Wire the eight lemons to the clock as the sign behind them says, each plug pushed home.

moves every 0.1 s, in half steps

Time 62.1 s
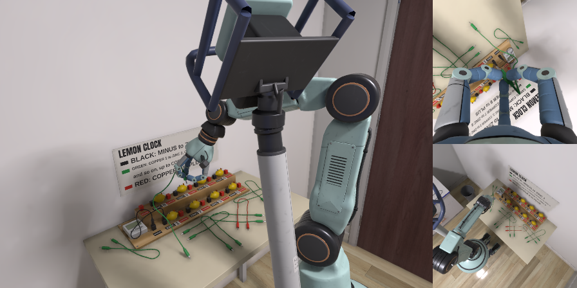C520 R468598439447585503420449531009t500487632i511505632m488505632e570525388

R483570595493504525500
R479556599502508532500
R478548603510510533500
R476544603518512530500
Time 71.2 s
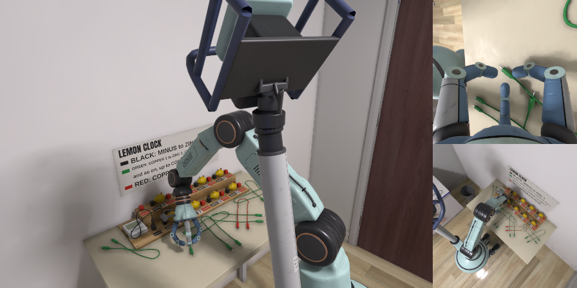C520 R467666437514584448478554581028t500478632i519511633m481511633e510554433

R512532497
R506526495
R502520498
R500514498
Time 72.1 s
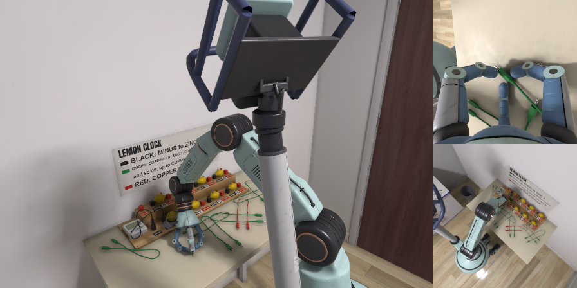C520 R469672437515585449476553581026t500478632i519508631m481508631e508557434

Rt500505500i496500501m504500501
Rt500505500i496500501m504500501
Rt500504500i495500501m505500501
Rt500504500
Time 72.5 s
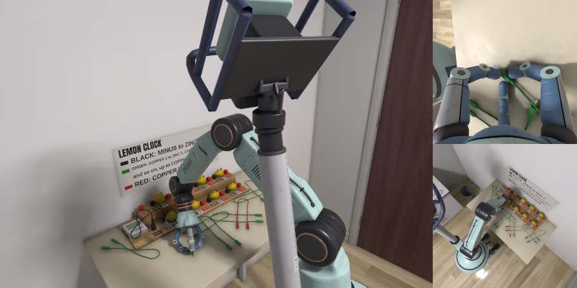C520 R469672437515585449476553581016t500484633i515506632m485506632e508557434

Rt500499500i495500501m505500501
Ri495499500m505499500
Ri495499500m505499500
R502508498i499502500m501502500
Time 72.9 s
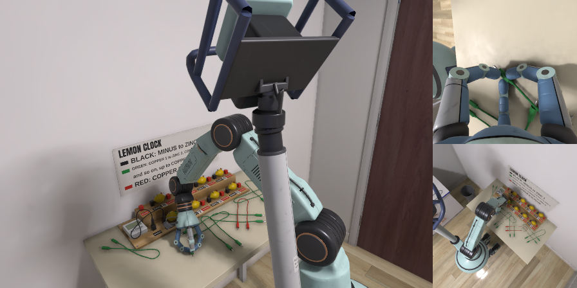C520 R469672437515584449476554581012t500483632i512504633m488504633e508557434

Rt500504498i495500497m505500497
hold
Rt500504498
Ri494500497m505499497
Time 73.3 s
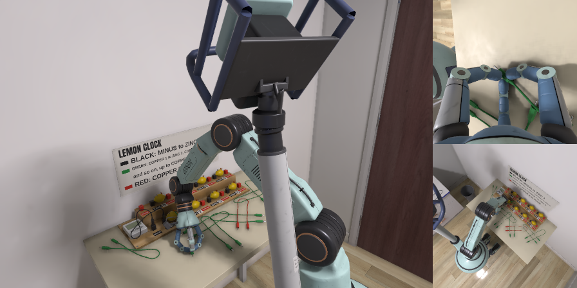C520 R469672437515584448476554581009t500486630i512504632m489504632e508557434

Rt500502500i493499496m506499496
Ri492499496m507499496
R500504498i491498495m508498496
R500490500t500502500i490498494m509498494
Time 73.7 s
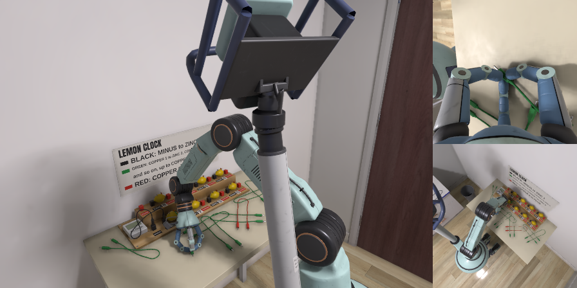C520 R469672437515584448477554581008t500487630i511504632m489504632e508557434

R500470502500500500500
R497448508508498503500t500502500i489497493m511497493
R494432517519496504500t500502500i488497492m512497492
R486420536535496506500i487496491m512496491
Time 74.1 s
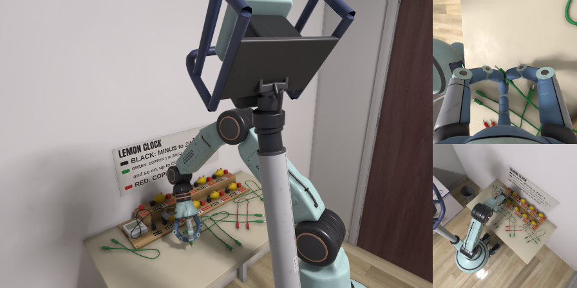C520 R468662439514588454474548584007t500489629i511504632m489504632e512550430

R480416555547494507500t500502500i487496490m513496490
R476418569557496507500i486496490m514495490
R473426576563498509500i486496489m514496489
R471428582568498512500
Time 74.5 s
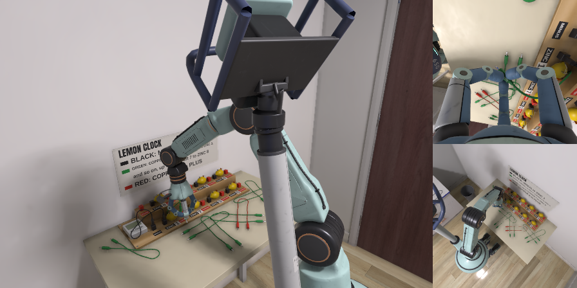C520 R462644457508600500470503595007t500489629i511504632m489504632e521540420

R471430584566498514500m515496489
R470438588564500517500
R469448594561500519500
R467460598555500520500t500501501i485497489
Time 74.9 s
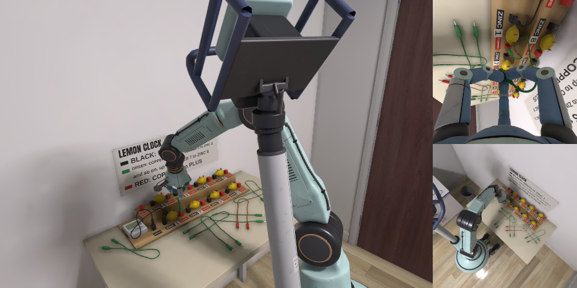C520 R456632475498592539472462588007t500489629i511504632m489504632e527536415

R466470605549500521500
R464482607542498519500
R466492607538496518500
R466512605530496515500
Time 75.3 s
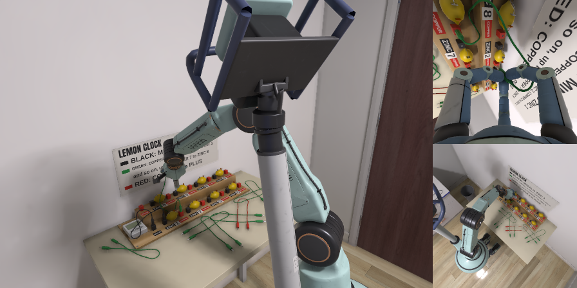C520 R448626498485574565478433571007t500489629i511504632m489504632e523538419

R469534596521496512500
R478556571513494505500t500500501
R489568544
R495562523502496500500i484498488m516497488
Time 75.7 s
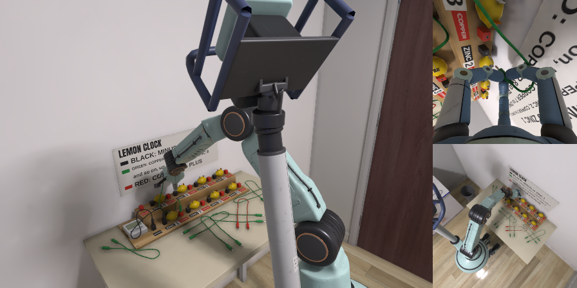C520 R443638514480567572479426563007t500489630i511504632m489504632e515547427

R497550512t500500502
R501528506t500505497i486495490m514494490
hold
Ri486494490
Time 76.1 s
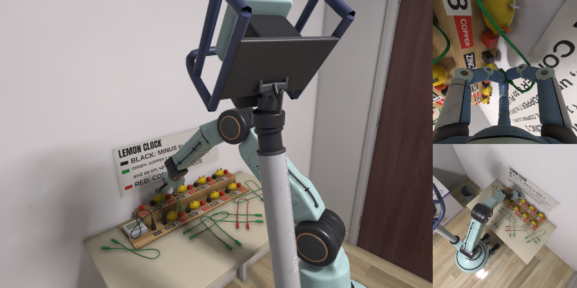C520 R443643515479566572479425563006t500491628i511504633m489504633e513550430

hold
Rt500503500
Ri485495490
hold
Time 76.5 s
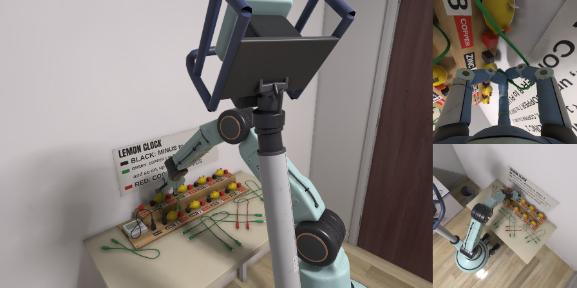C520 R443643515479566572479425563004t500494626i511503633m489503633e513550430

R500504500504502502500
R502514500511506507500
R500520500513506509500
R500516502509502507500i485495489m515494489
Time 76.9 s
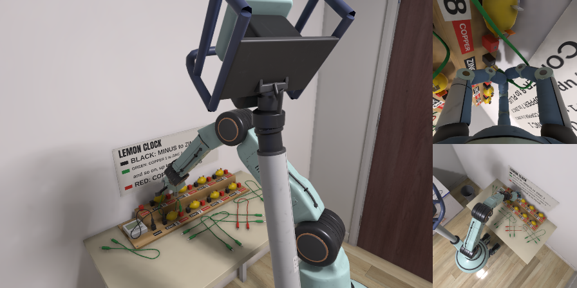C520 R443645516478561576483421559004t500494626i511503633m489504633e511551430

R502512504
R503510506
R501510506
R500512502
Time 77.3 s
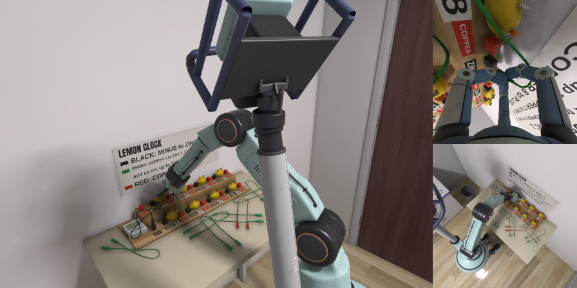C520 R443647517478559577485420557003t500495626i511503633m489504633e510552431

R500514500
hold
hold
hold
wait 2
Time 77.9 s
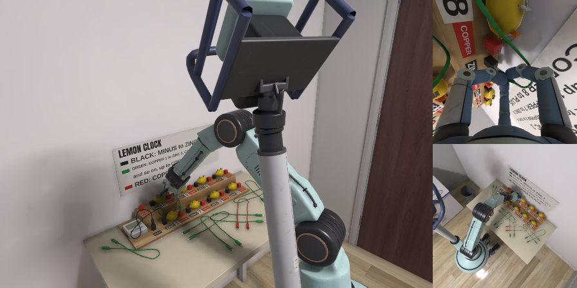C520 R443647517477559577485419557003t500495626i511503634m489505633e510553431

R500502500
R500490498
R499480492
R497476488
